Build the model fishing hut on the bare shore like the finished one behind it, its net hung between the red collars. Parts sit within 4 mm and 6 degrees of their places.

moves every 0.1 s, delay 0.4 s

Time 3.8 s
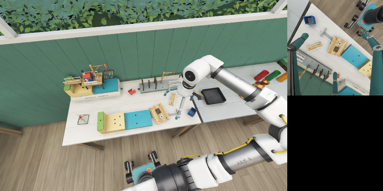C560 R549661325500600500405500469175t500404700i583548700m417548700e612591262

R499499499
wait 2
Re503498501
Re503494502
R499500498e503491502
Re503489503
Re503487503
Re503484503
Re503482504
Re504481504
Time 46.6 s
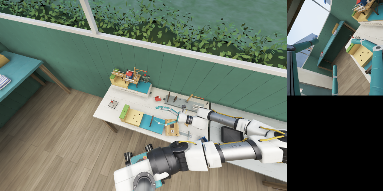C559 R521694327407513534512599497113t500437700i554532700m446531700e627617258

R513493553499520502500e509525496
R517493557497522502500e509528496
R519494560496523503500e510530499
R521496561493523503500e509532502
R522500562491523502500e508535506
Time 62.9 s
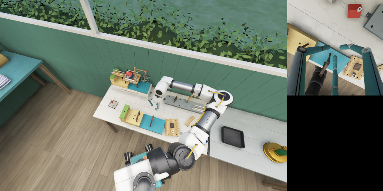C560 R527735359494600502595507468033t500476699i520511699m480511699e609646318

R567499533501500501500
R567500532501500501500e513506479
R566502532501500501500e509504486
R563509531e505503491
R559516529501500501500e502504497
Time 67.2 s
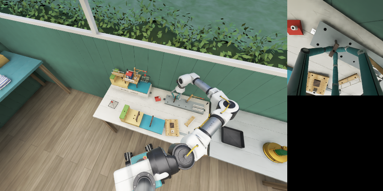C560 R578753388500600500595499468008t500485699i507505697m493505698e615654311

R499463499
R499455499
R497444497i493495497m508495497e502487495
R493434496
R482431491
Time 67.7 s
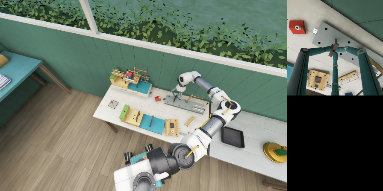C560 R578745388500600500595500468009t500485699i507505697m493505698e616652309

R470435485t500510497i494493497m505493497
R455448478
R444462473
R436478469e489488512
R431488468i495492497m504492497e486487515
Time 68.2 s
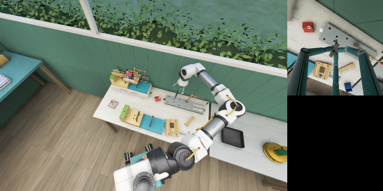C560 R573721386500600500595500468008t500486699i506506697m495506697e617647308

R430495467
R429497466
R429499466
R429499466
R429500466e469487527
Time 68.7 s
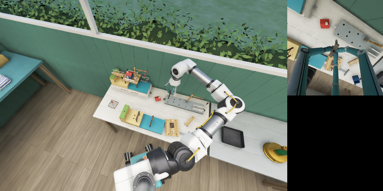C560 R550711375501600500595499468007t500485699i506506697m495506697e612641313

R429499466e466485527
R430499466
R430499466t500511497i496492498m503492498
R430499466
R430500466e449488527
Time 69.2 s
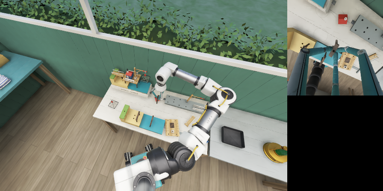C560 R522711362501600500595499468007t500485699i506505697m495505697e600636324

R430505466i494495497m506495497e445490526
R432513467e444494524
R440528471e447504522
R449543476e453514520
R465556483e465522516
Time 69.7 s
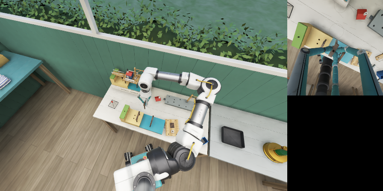C560 R494712350501600500595499468007t500485699i506505697m494505697e580630336

R478561488
R490554493
R496541496
R498524498
R499512498
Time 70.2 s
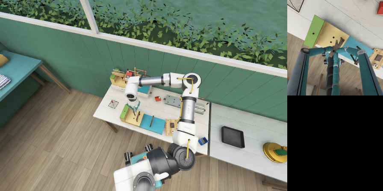C560 R476728341501600500595499468007t500486699i505506697m495506697e562634344

Ri495493497m506493497
hold
hold
hold
R500500499501500502500
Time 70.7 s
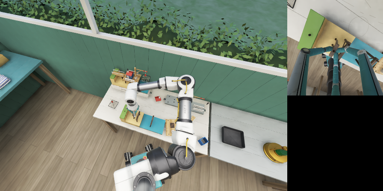C560 R475739341500600500595499468007t500486699i505506697m495506697e559640345

R501502499501500504500
R502504499502500506500
R502505499502500505500
R501506499501500504500
R500507498
R499507498
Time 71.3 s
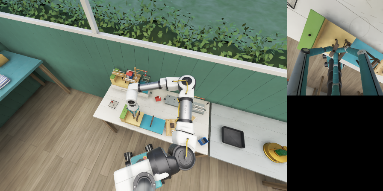C560 R475740341497600501595503468007t500486699i505506697m495506697e562641345

R499507499
R499507499
R499507499
R499507499
R500506499
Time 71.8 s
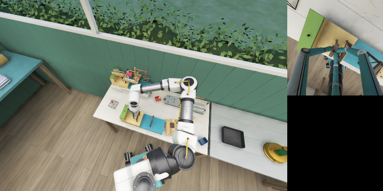C560 R475743341493600501594507468007t500486699i505506697m495506697e564643345

hold
hold
R499500498
hold
hold
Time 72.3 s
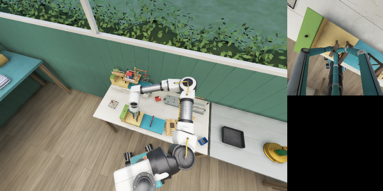C560 R475746341494600501594507468007t500486699i505506697m495506697e563644345

hold
Rt500507497i496496498m504496498
Rt500502499i499499499m501499499
Rt500499500i501500500m499500500
Rt500499500i501500500m499500500
Rt500498500i502501500m498501500
Rt500498500i503501500m497501500
Rt500495500i507503501m493503501
Ri508503502m492503502
Rt500498500i507502502m493502502
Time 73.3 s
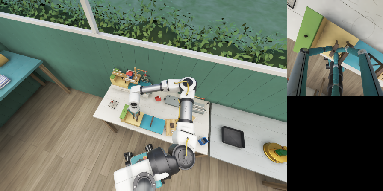C560 R475746341493600501594507468011t500483699i507507697m493507697e563644345

Ri505501501m495501501
hold
hold
Rm499500500
hold
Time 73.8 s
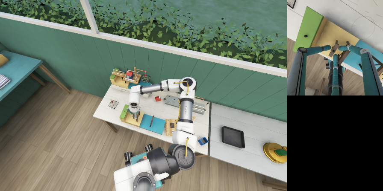C560 R475746341493600501594507468027t500479699i517510699m483510699e563644345

hold
R500492499t500496500i504502500m496502500
R501484499t500490500i509505500m491505500
R503473498500501500500t500486500i513507500m488507500
R507468497500503500500t500484500i514508500m486508500e514484494
R521470494500509499500t500484500i515508500m485509500e525483490
R536477490499516498500t500484500i515509500m485509500e537488486
R548486488498521497500t500484500i515509500m485509500e547493482
